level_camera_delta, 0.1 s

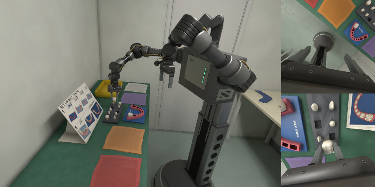R -192 673 1297, 0 100 0, -100 0 -10, 32. L 177 375 978, 0 100 0, -33 0 94, 110. Base. Camera 1588, 2 43 90, 100 -6 0

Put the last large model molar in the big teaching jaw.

R523496502499485499468 L500500500
